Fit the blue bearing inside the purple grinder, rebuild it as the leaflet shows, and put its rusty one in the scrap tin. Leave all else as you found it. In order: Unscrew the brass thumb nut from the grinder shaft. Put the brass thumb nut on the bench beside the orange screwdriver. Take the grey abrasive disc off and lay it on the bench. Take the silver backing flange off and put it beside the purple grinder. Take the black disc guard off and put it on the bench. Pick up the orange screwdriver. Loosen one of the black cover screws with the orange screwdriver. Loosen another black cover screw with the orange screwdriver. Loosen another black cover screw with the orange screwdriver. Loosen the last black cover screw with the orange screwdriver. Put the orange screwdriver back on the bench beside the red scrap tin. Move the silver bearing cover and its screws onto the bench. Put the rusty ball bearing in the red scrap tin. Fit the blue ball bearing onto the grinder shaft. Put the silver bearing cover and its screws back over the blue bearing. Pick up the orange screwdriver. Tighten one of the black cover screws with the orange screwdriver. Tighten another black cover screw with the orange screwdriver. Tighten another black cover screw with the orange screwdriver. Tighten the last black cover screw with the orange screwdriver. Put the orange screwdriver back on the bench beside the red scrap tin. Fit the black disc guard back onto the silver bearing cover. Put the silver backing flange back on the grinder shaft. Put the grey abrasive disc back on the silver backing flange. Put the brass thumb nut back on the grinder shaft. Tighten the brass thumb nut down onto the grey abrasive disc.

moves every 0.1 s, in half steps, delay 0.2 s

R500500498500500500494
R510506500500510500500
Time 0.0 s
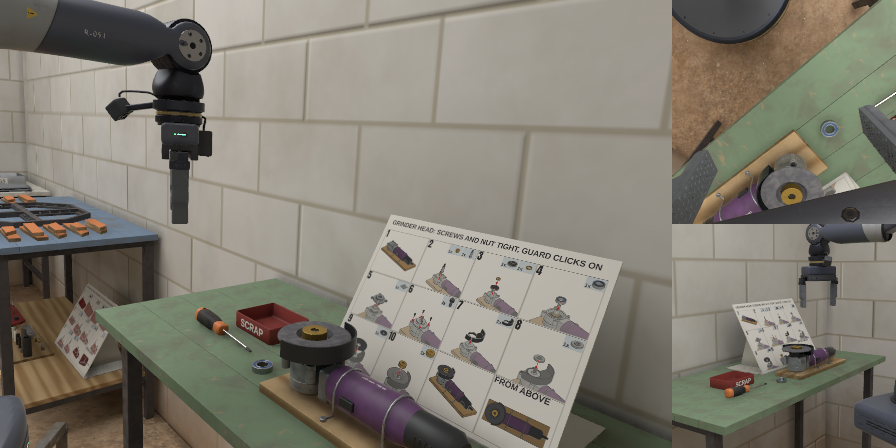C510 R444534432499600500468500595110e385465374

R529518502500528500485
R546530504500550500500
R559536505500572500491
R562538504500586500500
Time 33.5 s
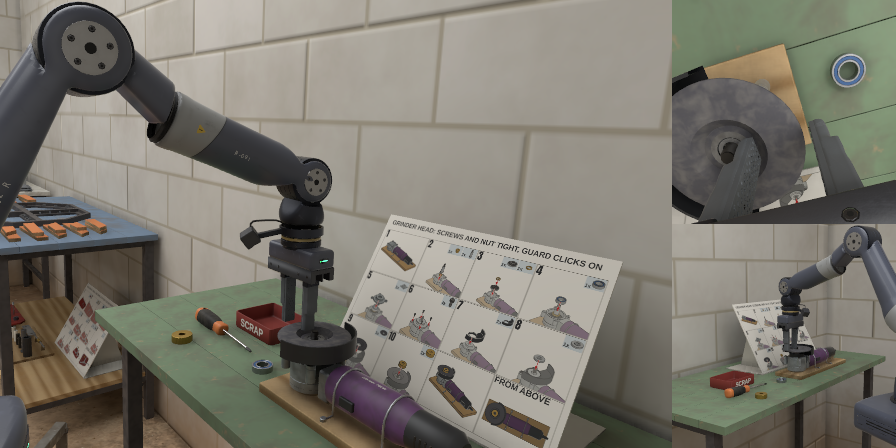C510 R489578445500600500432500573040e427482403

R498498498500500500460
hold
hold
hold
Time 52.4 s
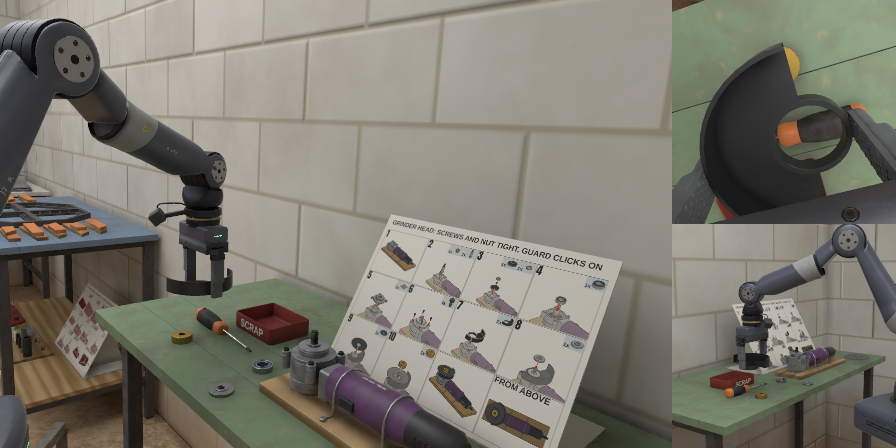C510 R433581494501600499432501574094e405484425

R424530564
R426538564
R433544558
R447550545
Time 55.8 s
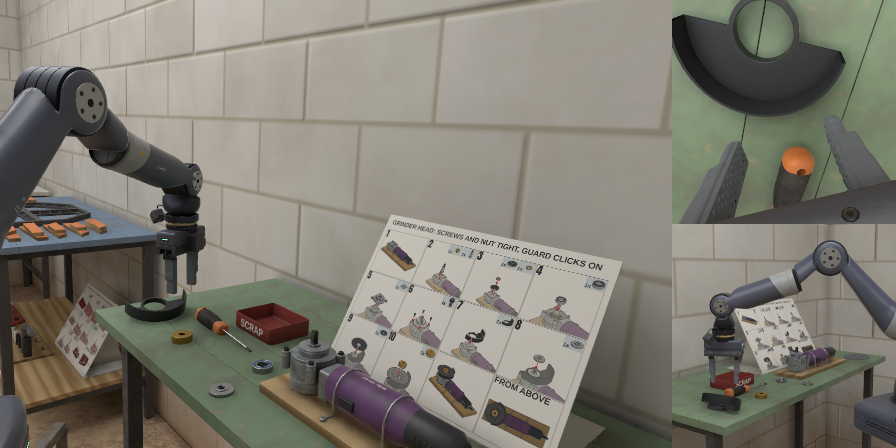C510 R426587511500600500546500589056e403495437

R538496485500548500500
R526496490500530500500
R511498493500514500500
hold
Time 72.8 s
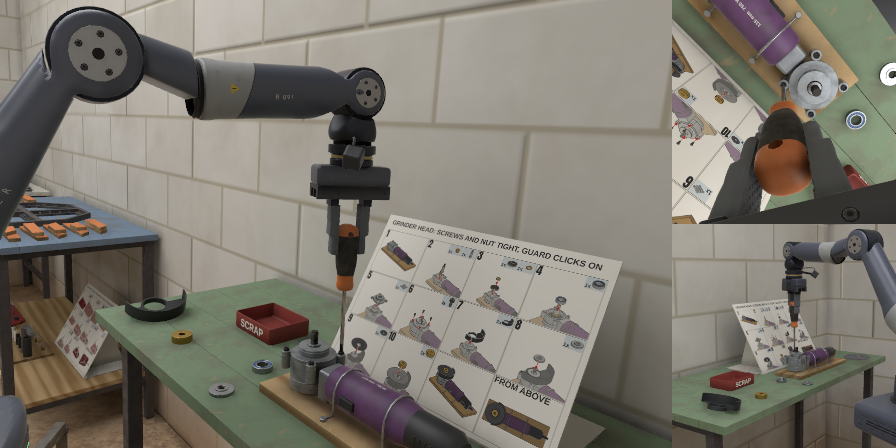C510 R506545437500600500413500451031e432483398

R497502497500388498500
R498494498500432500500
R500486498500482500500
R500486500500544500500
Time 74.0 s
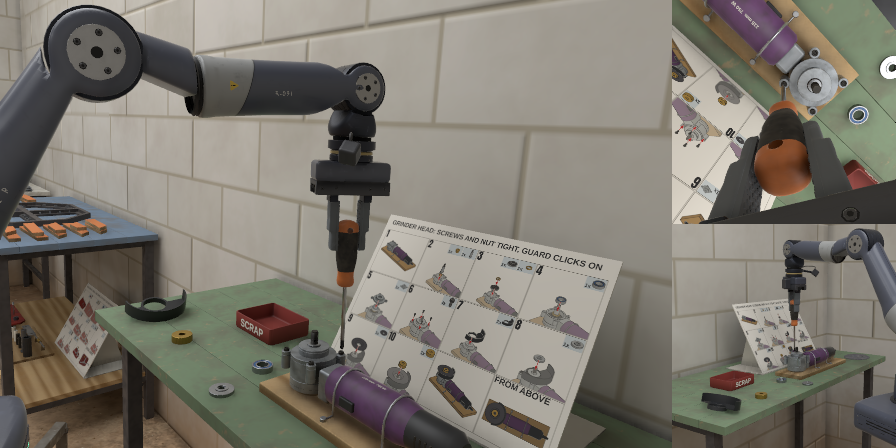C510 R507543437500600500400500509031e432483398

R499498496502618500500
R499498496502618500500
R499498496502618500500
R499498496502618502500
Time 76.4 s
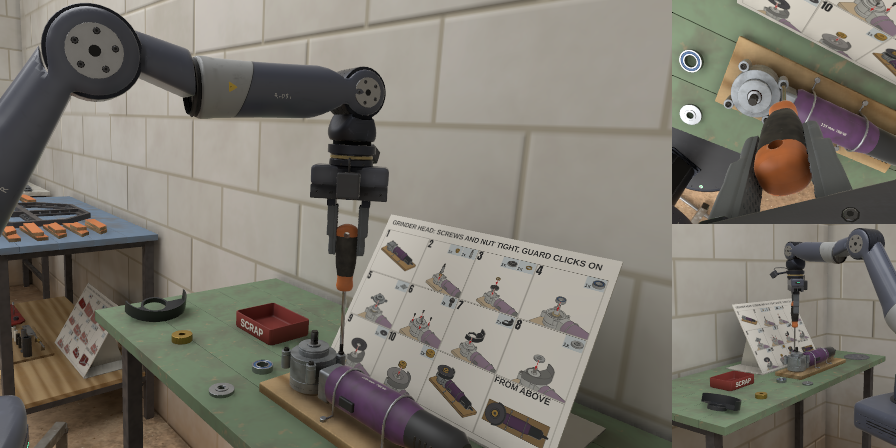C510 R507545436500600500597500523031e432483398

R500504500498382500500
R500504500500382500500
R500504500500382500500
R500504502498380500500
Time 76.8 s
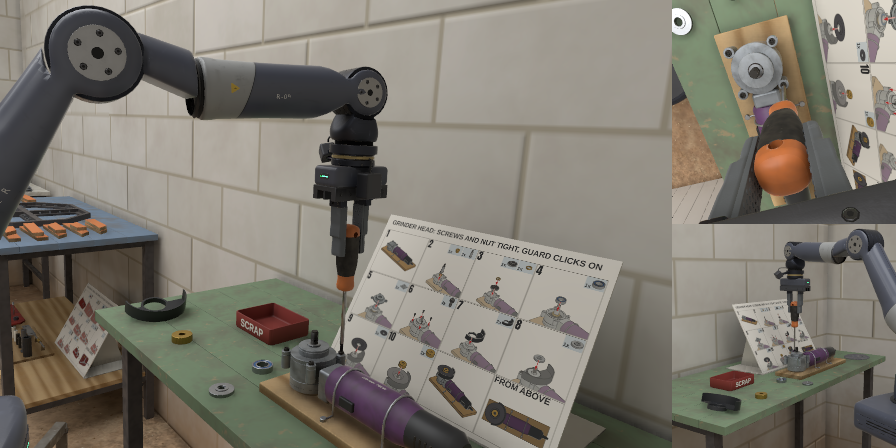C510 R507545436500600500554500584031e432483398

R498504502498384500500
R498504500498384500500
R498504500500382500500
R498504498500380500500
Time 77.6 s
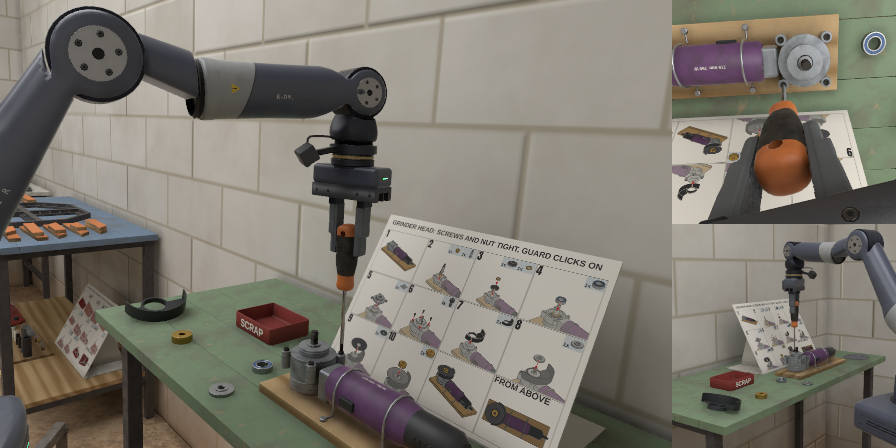C510 R507545437500600500407500537031e432484398

R497504497500380500500
R497504497498382500500
R498504498498382498500
R497504497498382498500
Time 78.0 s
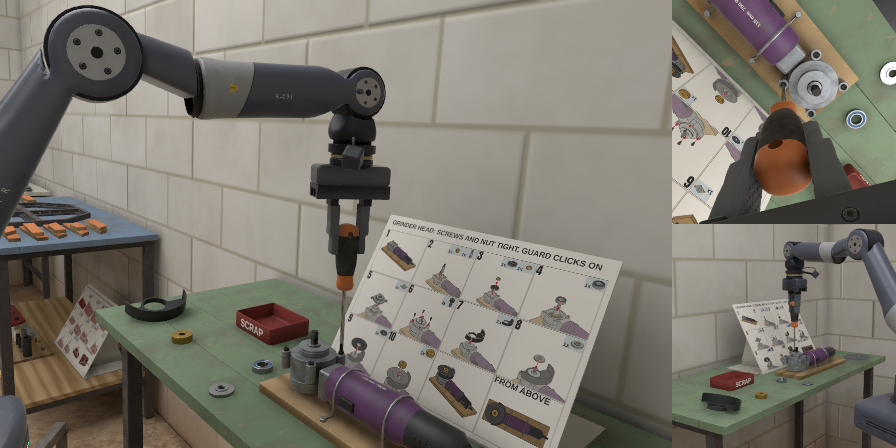C510 R506545437500600500413500451031e432483398

R497502497500390500500
R499494496500430500500
R500486498500482500500
R498486498500544500500
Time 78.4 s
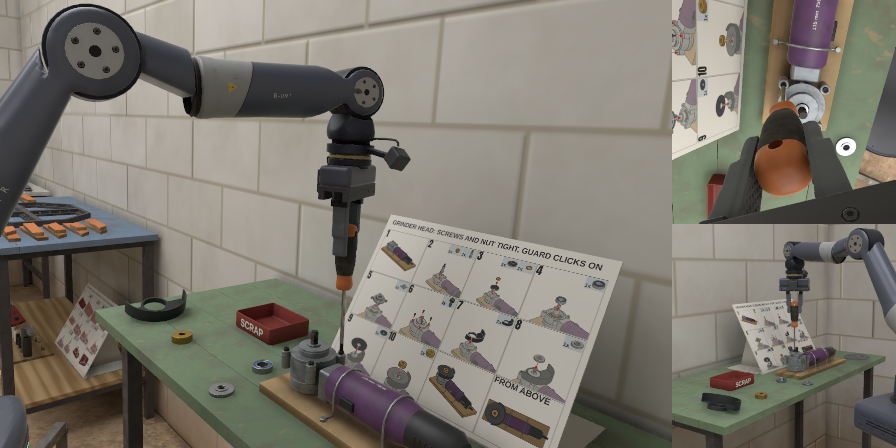C510 R506544437500600500478500402031e432483398

R498494500500592500500
R500498500502612500500
R502498500502618500500
R502498498502616500500
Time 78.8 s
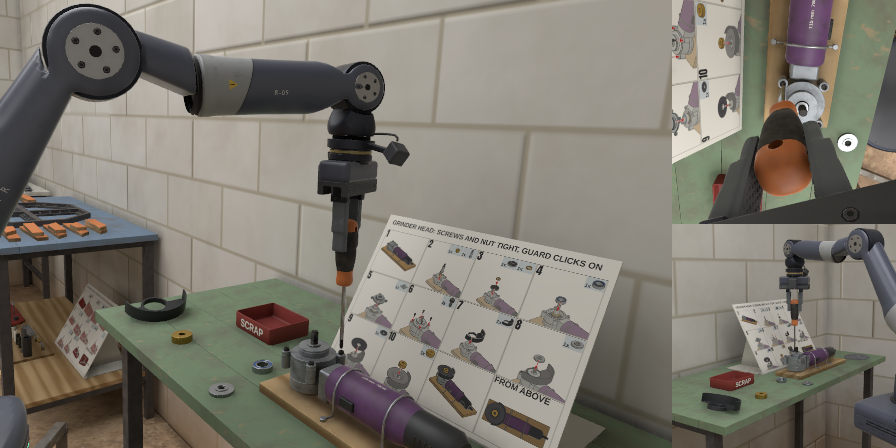C510 R506543437500600500438500421031e432483398

R500498498500616500500
R500498498500616500500
R502498500502618500500
R502498498502618500500
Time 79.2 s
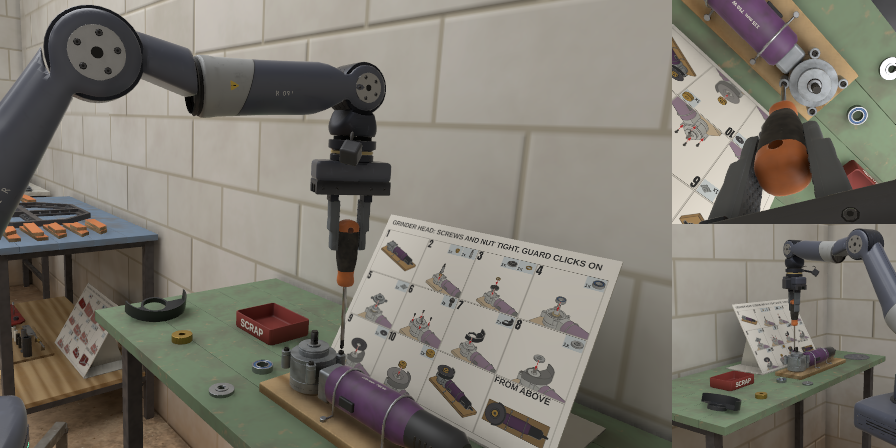C510 R507543437500600500400500497031e432483398

R501498496502618500500
R499498496502618500500
R499498496502616502500
R499498496502616502500
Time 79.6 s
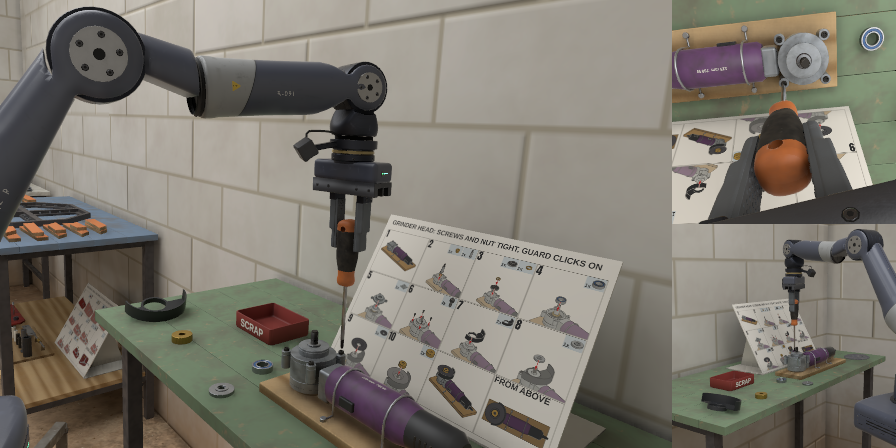C510 R507543437500600500444500583031e432484398

R499498494502618500500
R497498495500618500500
R497498497500616500500
R497498497502618500500
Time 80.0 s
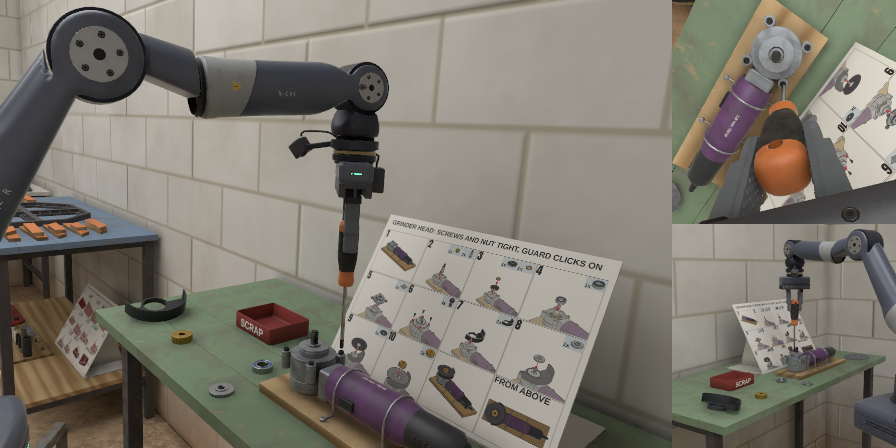C510 R507543436500600500516500599031e432483398

R497498497502616500500
R497496497502618500500
R495498497502616500500
R495498497502618500500
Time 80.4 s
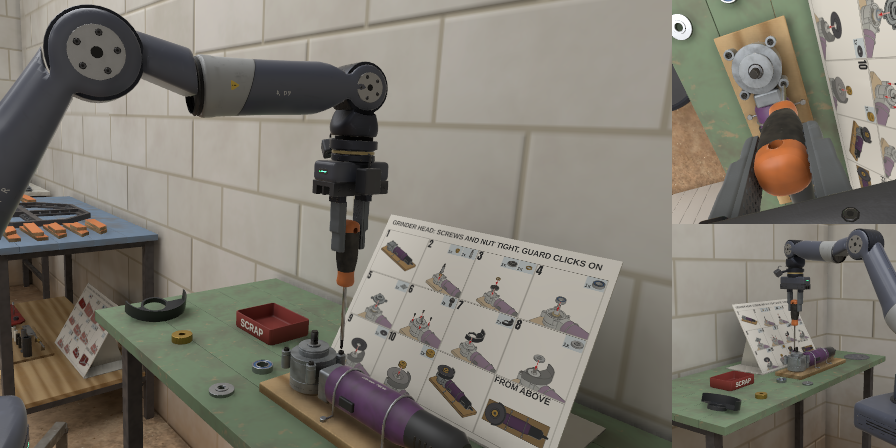C510 R507543436500600500587500550031e432483398

R496500499500610500500
R498506498500568500500
R498514498500516500500
R500510498500454500500
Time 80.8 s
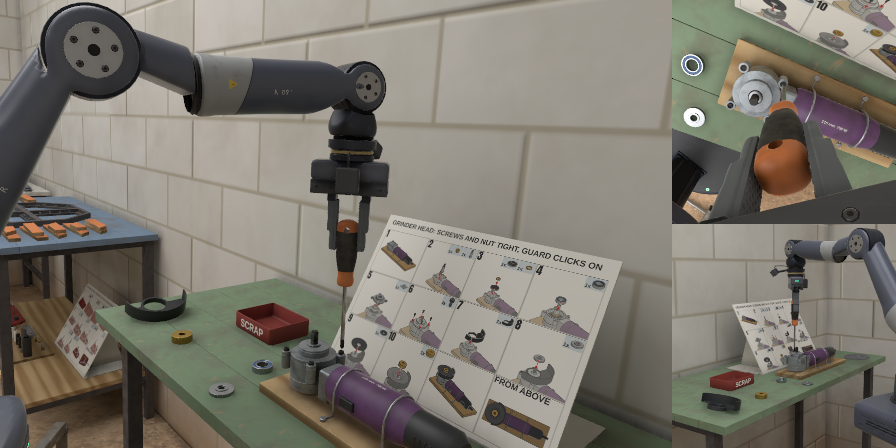C510 R506544436500600500595500468031e432483398

R502504498500408500500
R502504498500388500500
R502504500500380500500
R502504500498380500500
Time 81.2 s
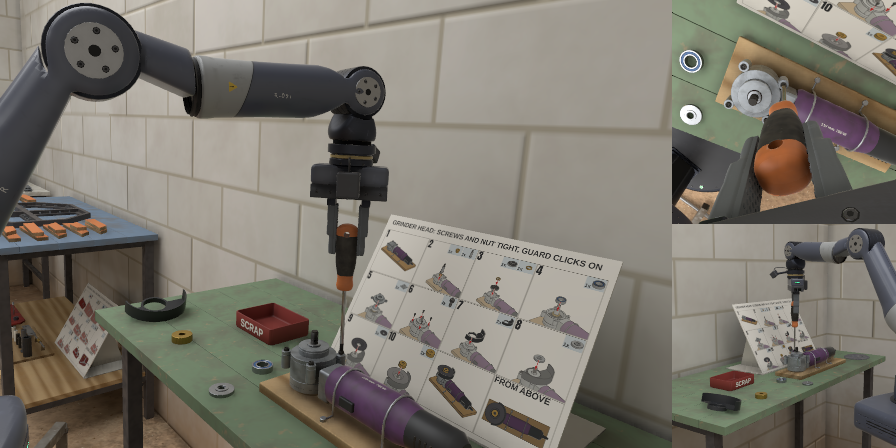C510 R507545436500600500599500512031e432483398

R500504500498380500500
R500504500500380500500
R500504500500380500500
R500504500498380500500
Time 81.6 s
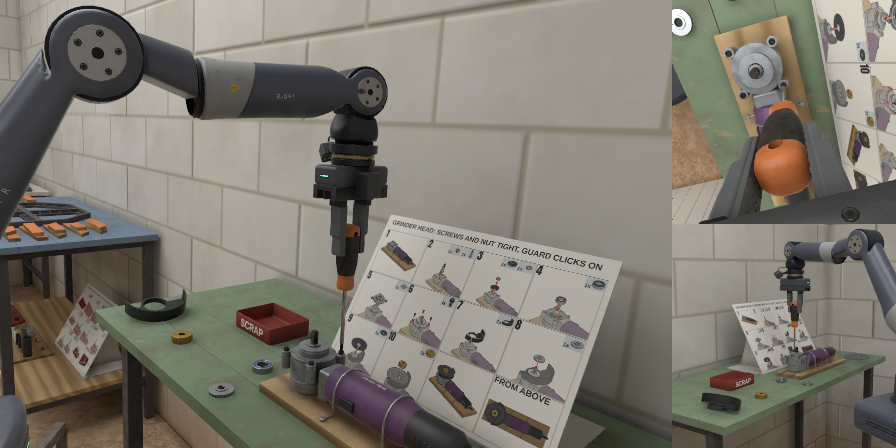C510 R507545436500600500554500584031e432483398

R498504502498380500500
R498504500498380500500
R498504500500382500500
R498504500500380500500
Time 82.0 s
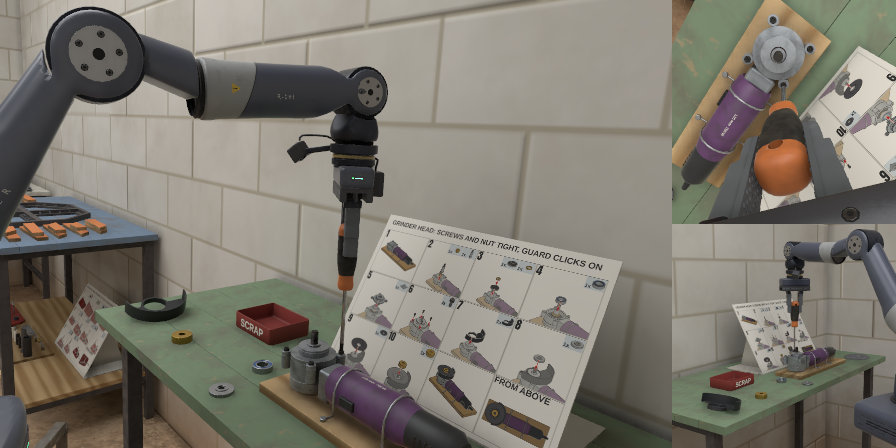C510 R507544437500600500459500591031e432484398

R496504501498380500500
R496504501498380498500
R496504499500382500500
R498504498500382500500
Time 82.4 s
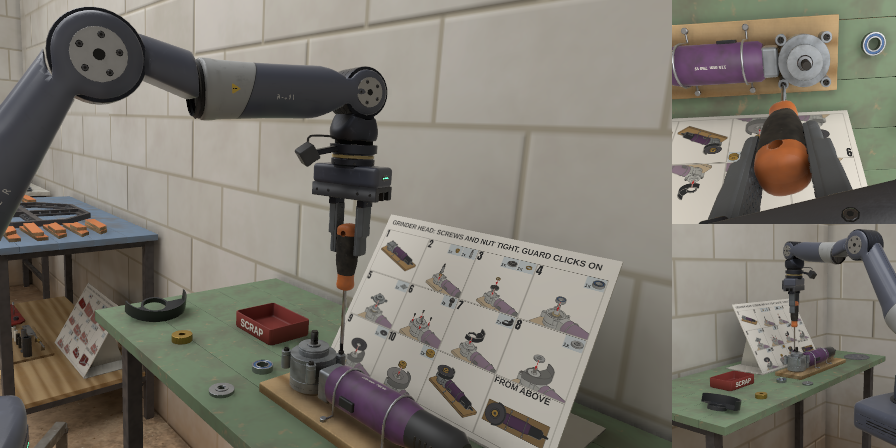C510 R507544437500600500407500536031e432483398

R498504498498380500500
R498504498498380500500
R497504497500380500500
R497504495500380500500
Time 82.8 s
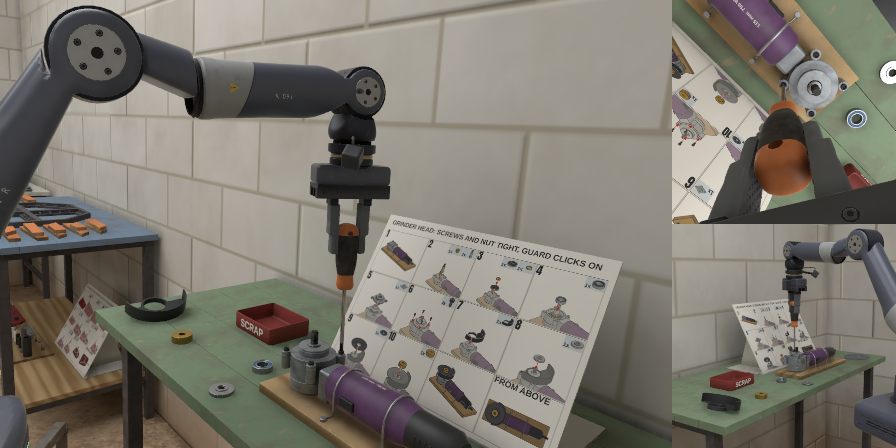C510 R506544437500600500413500451031e432483398

R497504497500388498500
R497504497500430500500
R500504498500476500500
hold
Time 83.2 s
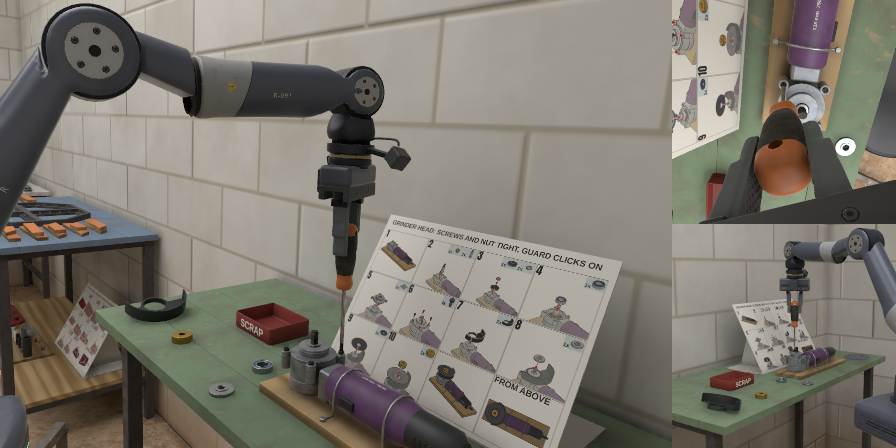C510 R506544437500600500478500402031e431483398

R500504500500498500500
hold
R500502498
R500494498
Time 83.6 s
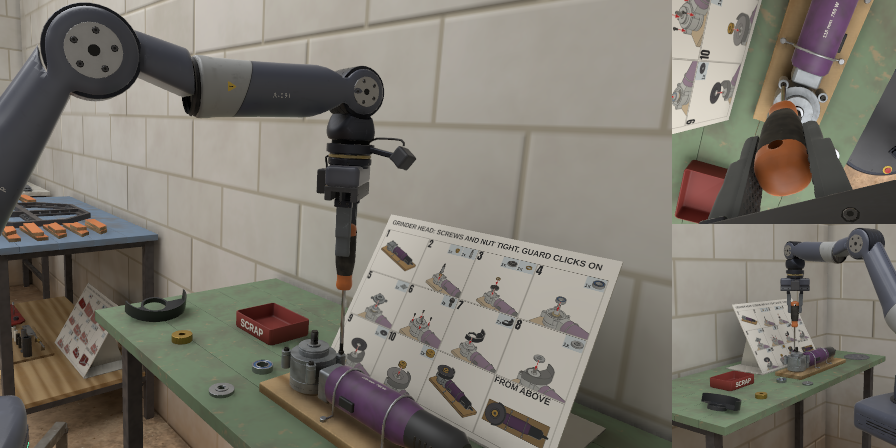C510 R506544437500600500480500402031e431483398

R500488498500508500500
R500488500500548500500
R498494500500592500500
R500496500502614500500
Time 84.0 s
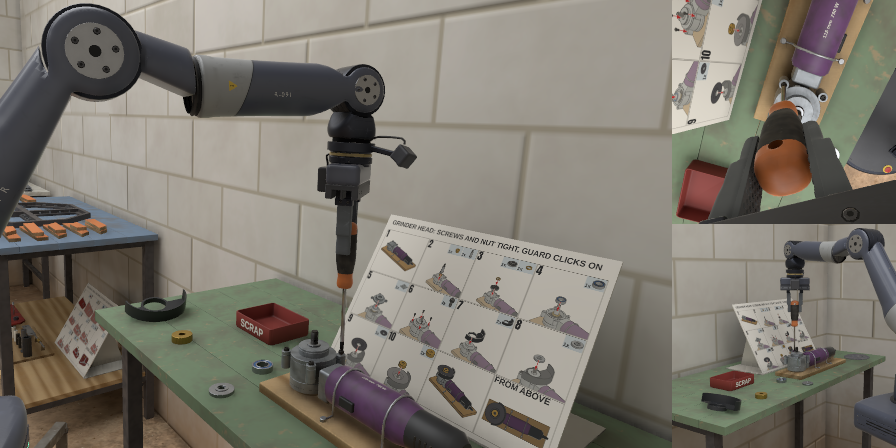C510 R506543437500600500474500404031e432483398

R500496500502616500500
R500498498502616500500
R500498498500618500500
R502498498500616500500
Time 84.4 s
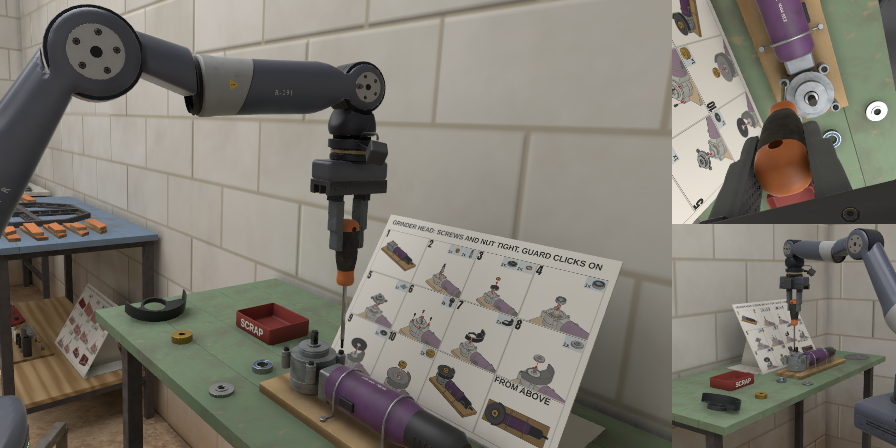C510 R506543437500600500411500455031e432483398

R502498498502616500500
R502498498502618500500
R499498496502616500500
R499498496502618502500
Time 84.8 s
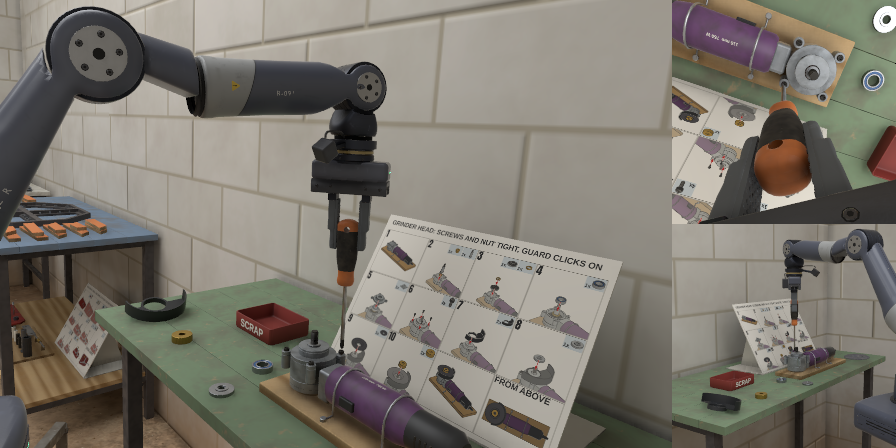C510 R507543437500600500408500540031e432484398

R499498496502616500500
R499498496502616500500
R499498496502616500500
R499498494502616500500
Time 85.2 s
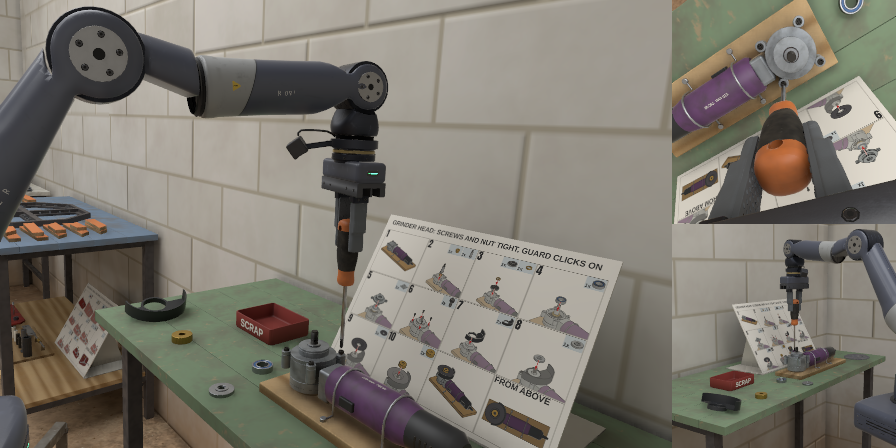C510 R507543437500600500484500599031e432483398

R497498497502618500500
R497498497502618502500
R497498497502616502500
R497498497500618500500
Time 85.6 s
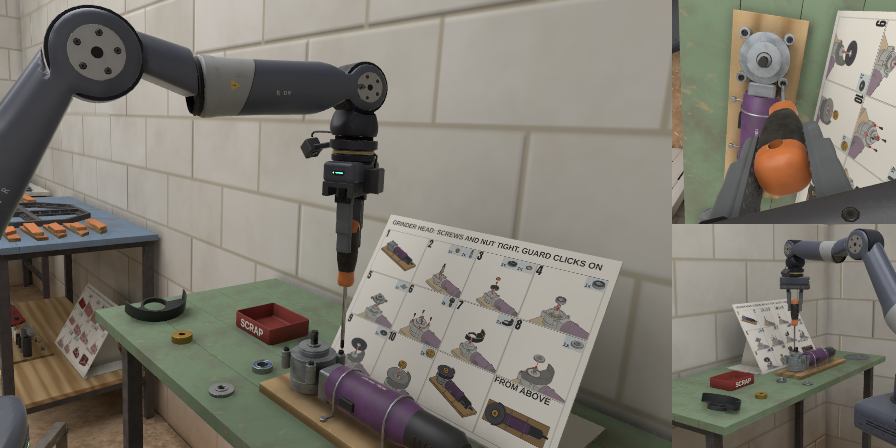C510 R507543436500600500557499582031e432483398

R495496497500618500500
R496496499502616500500
R496500499502608500500
R498508498500568500500
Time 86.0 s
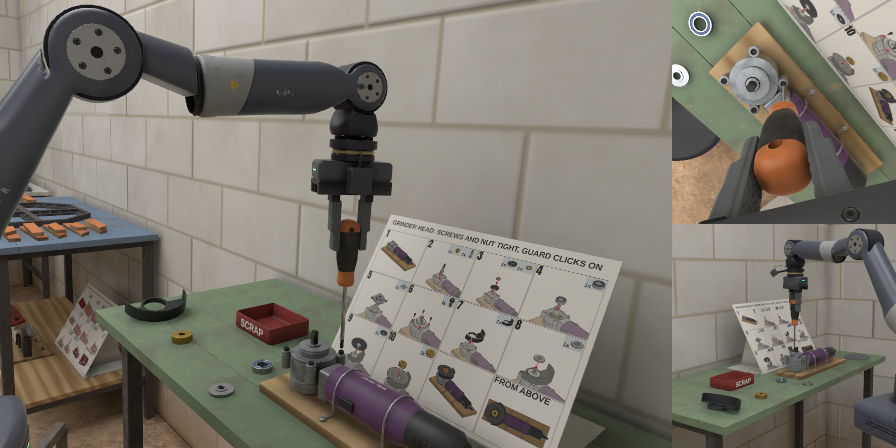C510 R507543436500600500600500497031e432483398

R498514498500516500500
R500510498500454500500
R500506498500408500500
R502504498500386500500
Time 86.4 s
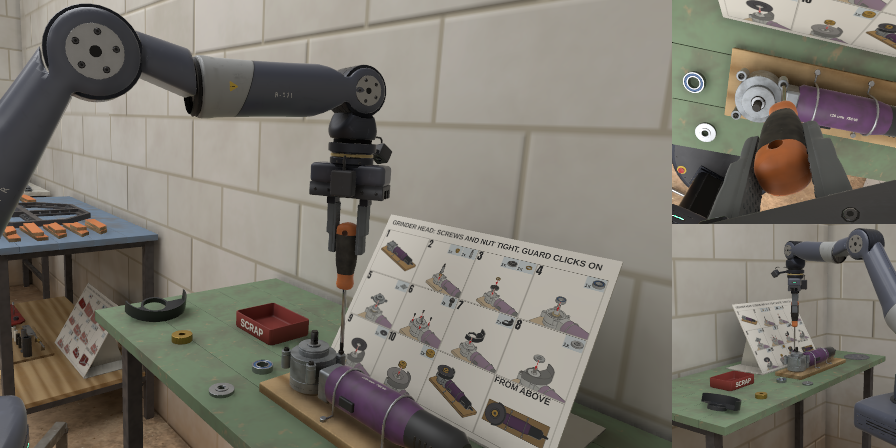C510 R506544436500600500596500474031e432483398

R502504498500382500500
R502504500498380500500
R500504500498382498500
R500504500500382500500
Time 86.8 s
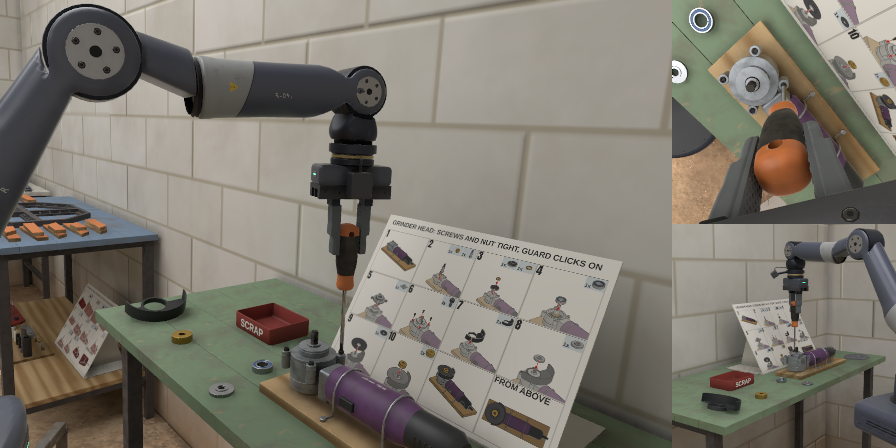C510 R507544436500600500584500554031e432483398

R500504500500380500500
R500504500498380500500
R498504500498382500500
R498504500500380500500
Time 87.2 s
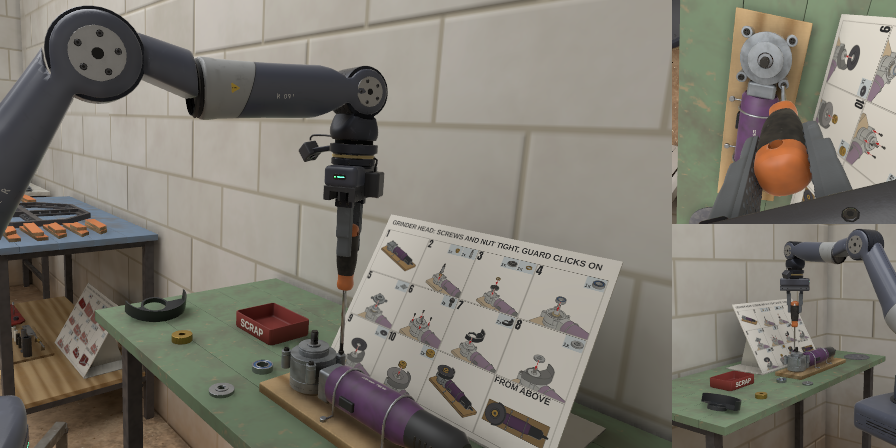C510 R507544436500600500513500599031e432484398

R498504500500382500500
R498504500498382500500
R498504500498380500500
R498504498500382500500
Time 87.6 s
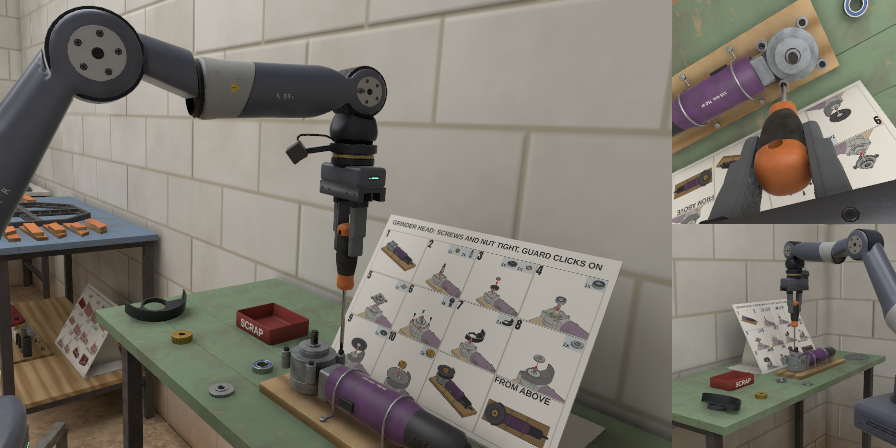C510 R507544437500600500424500564031e432484398

R496504499500382500500
R496504499498382498500
R496504499498380498500
R497504497498380500500
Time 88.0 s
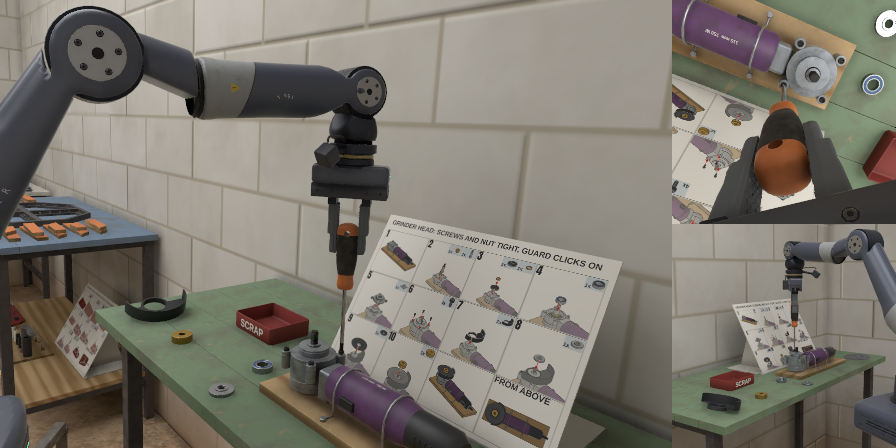C510 R506544437500600500402500483031e432483398

R497504497498384500500
R497504497500384500500
R497504497500388500500
R500504498500430500500
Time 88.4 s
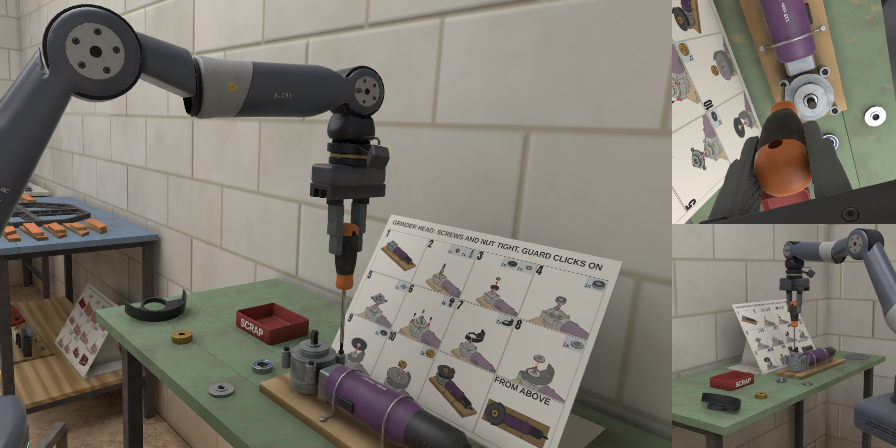C510 R506544437500600500442500419031e431483398

R500504498500472500500
hold
hold
R500494498
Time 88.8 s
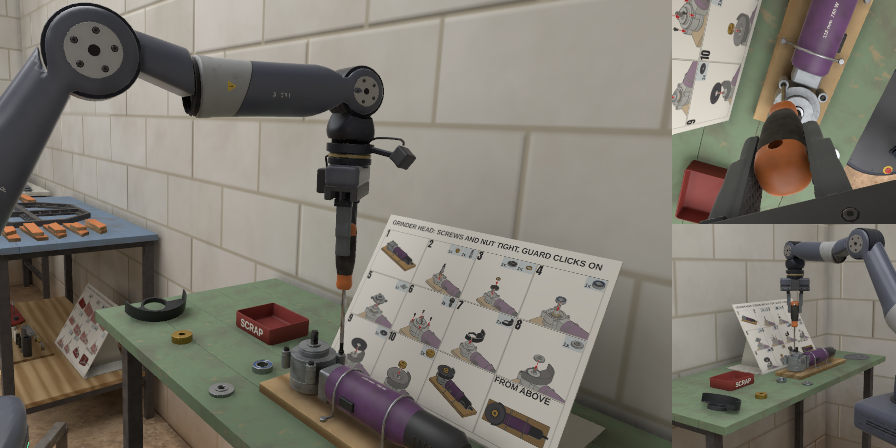C510 R506544437500600500481500402031e431483398

R500488498500508500500
R500488500500550500500
R500494500500592500500
R500496500502612500500
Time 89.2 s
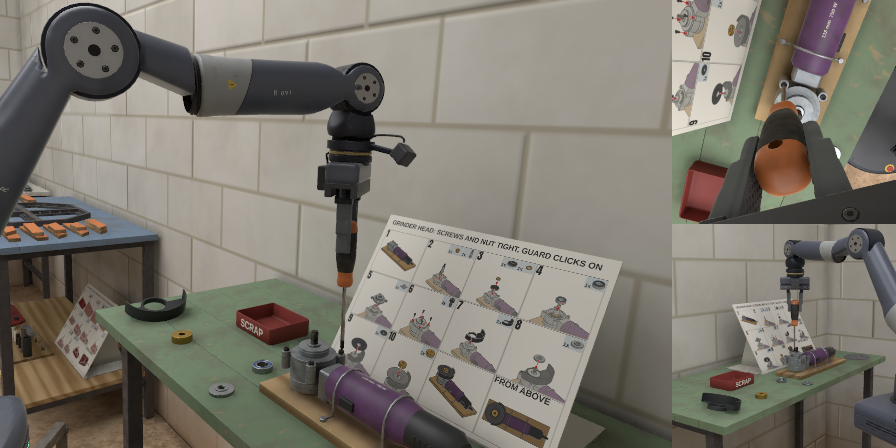C510 R506543437500600500465500406031e431483398

R500496498502618500500
R500498498502618500500
R500498498502618502500
R500498498502616502500
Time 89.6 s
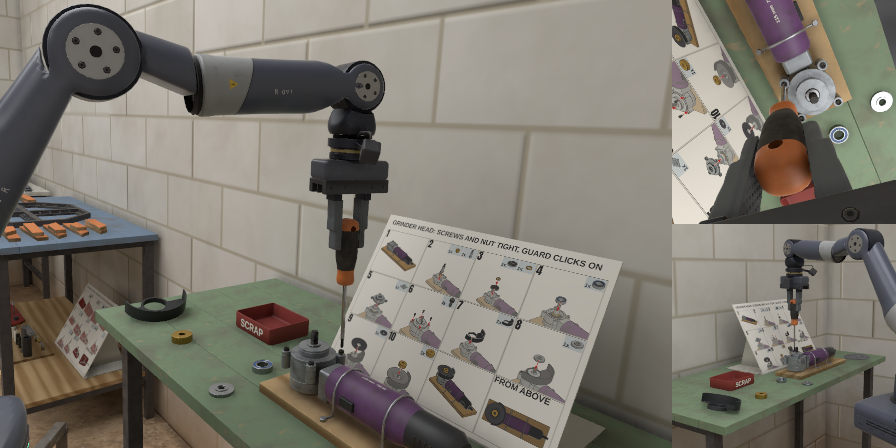C510 R506543437501600500406501466031e432483398

R502498498500618500500
R502498498500616500500
R500498498502614500500
R499498496502618500500
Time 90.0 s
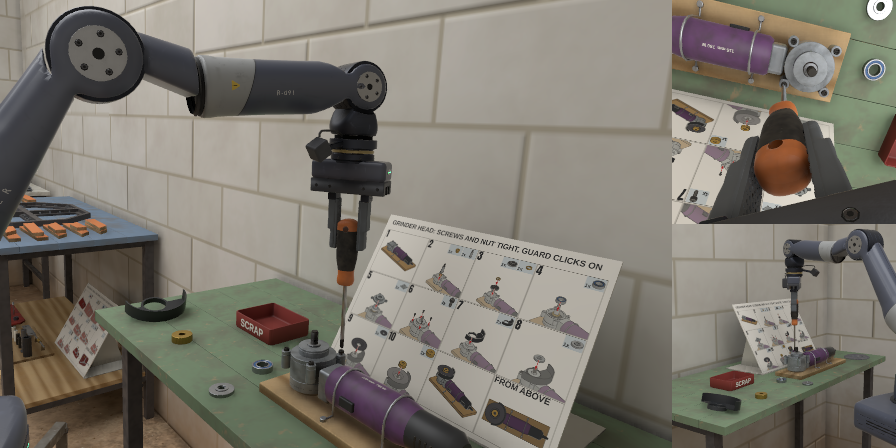C510 R507543437500600500413500550031e432484398

R499498496502616500500
R499498496502618500500
R499498496502618500500
R497498495502618500500
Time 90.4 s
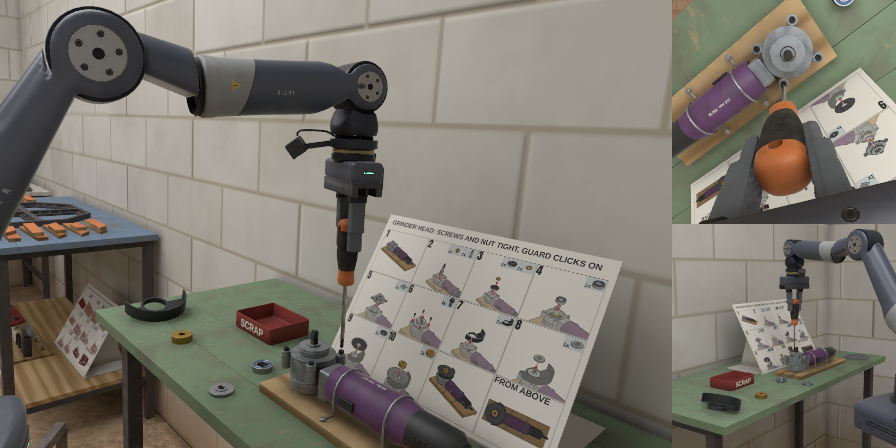C510 R507543437500600500484500599031e432483398

R497498495502618502500
R497498497502616502500
R497498497500616500500
R497498497500618500500
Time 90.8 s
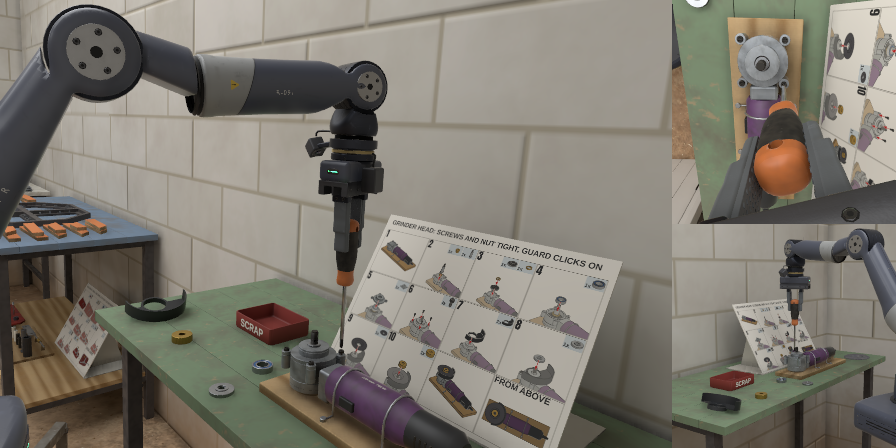C510 R507543436500600501566500576031e432483398

R496496499502618500500
R496498499502616500500
R496500499502608500500
R498506498500568500500
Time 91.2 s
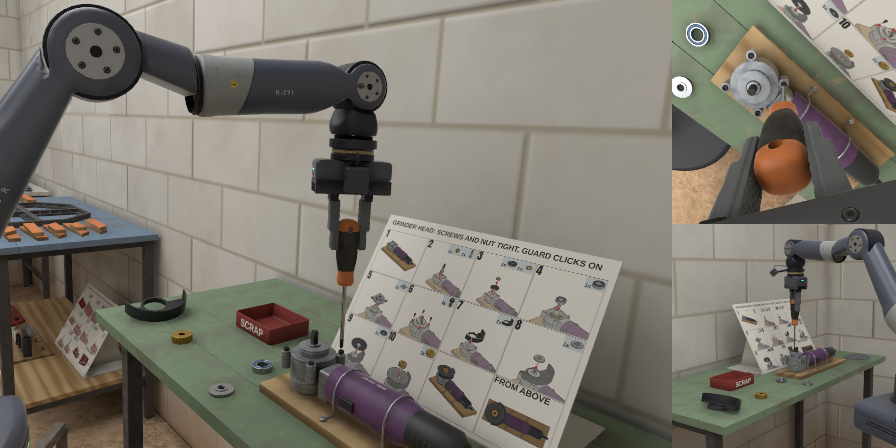C510 R506543436500600500599500487031e432483398

R500512498500518500500
R500512498500456500500
R500504498500410500500
R502504498498390500500
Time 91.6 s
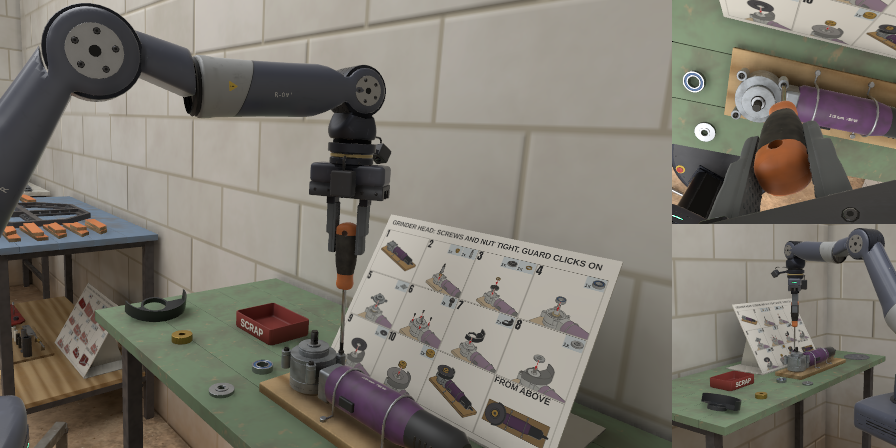C510 R506544436500600500598500482031e432483398

R502504498498384500500
R502504498500384500500
R500504498500386500500
R500504500498384498500
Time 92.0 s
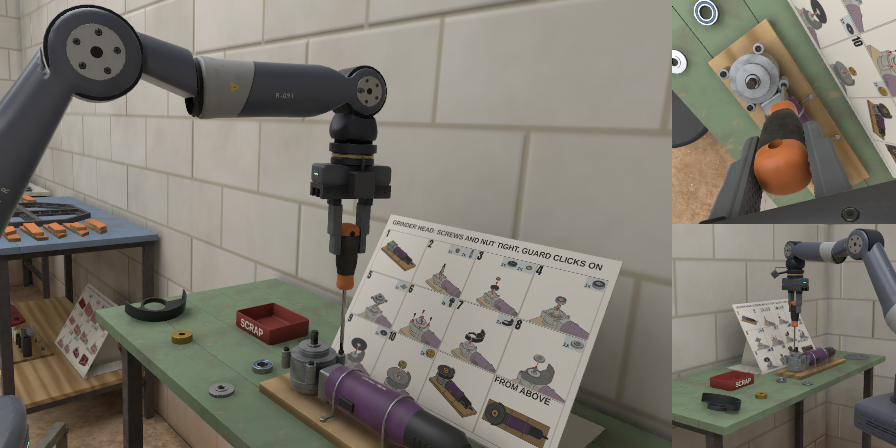C510 R507544436500600500580500560031e432483398

R500504500498382498500
R500504500498384500500
R500504500498384500500
R500504500498384500500
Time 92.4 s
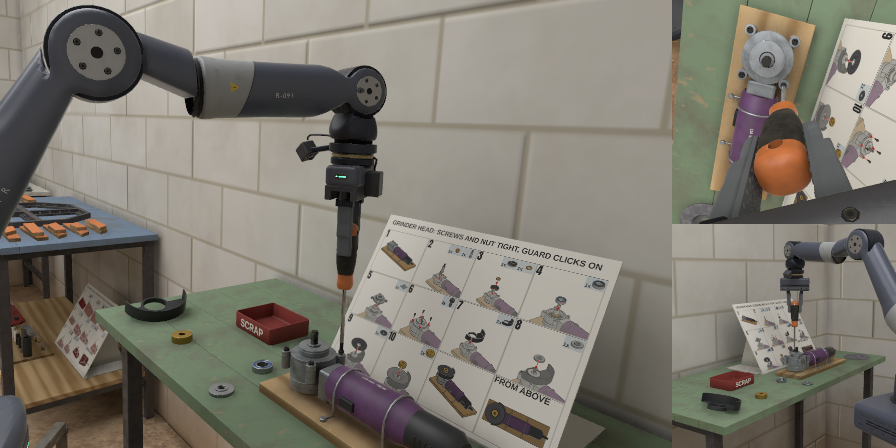C510 R507544436500600500506500600031e432483398

R498504500500384500500
R498504500500386500500
R498504500500382498500
R498504500498384500500
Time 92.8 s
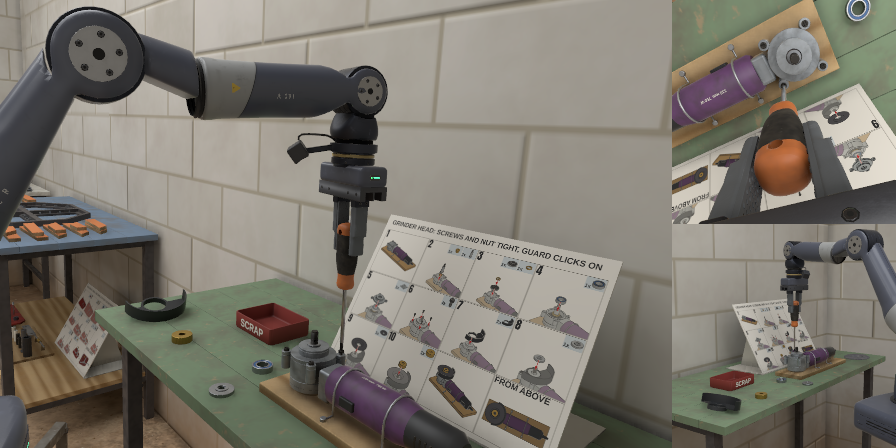C510 R507544437500600500429500570031e432484398

R498504498498386500500
R496504499500384500500
R496504499500384500500
R498504498498384500500
